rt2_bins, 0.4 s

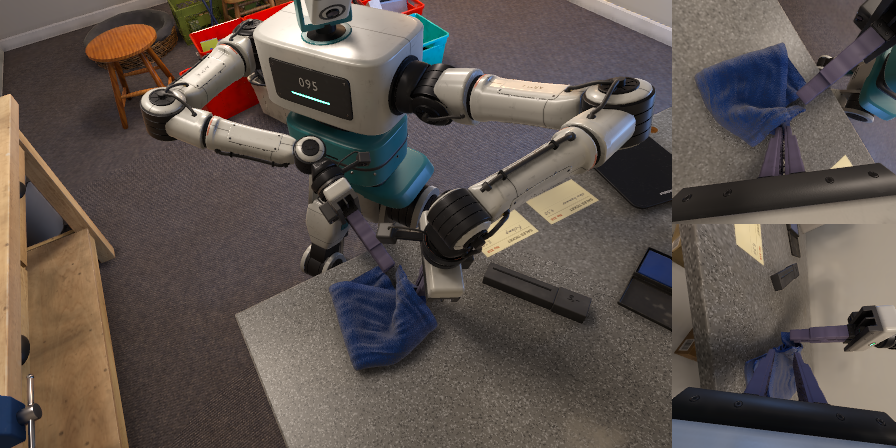R 336 290 60, 32 85 -42, 40 28 87, 34. L 343 371 56, -14 -22 -97, -80 -55 24, 4. Camera 743 556 741, -48 -44 -75, -57 81 -11

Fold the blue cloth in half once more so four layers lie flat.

0 129 132 128 143 173 105 188 129 127 130 142 153 124 248
